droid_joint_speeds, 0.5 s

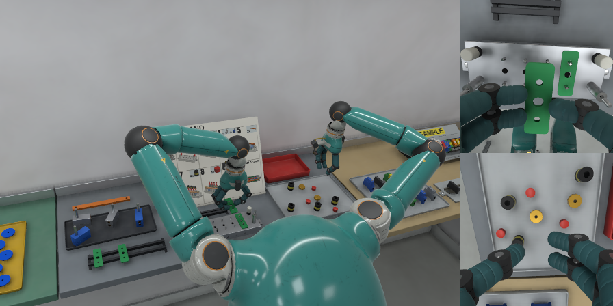R joints 117 97 -72 113 110 -98 43, 434 -336 156, 0 0 -100, 100 1 0, 22, tips 0 -20 145, 12 19 146, -12 19 147. L joints 148 54 -102 119 -61 71 -5, 383 52 112, 0 2 -100, 1 -100 -2, 18, tips 0 19 130, 12 -16 131, -12 -16 131. Torso joints 394. Base. Camera -485 438 982, 76 -32 -57, -35 -94 7

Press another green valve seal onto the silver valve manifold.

[-0.01, 0.00, 0.00, 0.00, 0.00, 0.01, -0.01, 0.82, 0.000, 0.000, 0.000, 0.000, 0.000, 0.000, 0.000, 0.000, 0.000, -0.19, -0.18, -0.12, 0.02, -0.27, -0.22, 0.17, 0.97, 0.000, 0.000, 0.000, 0.000, 0.000, 0.000, 0.000, 0.000, 0.000, 0.002, 0.000, 0.000, 0.000]
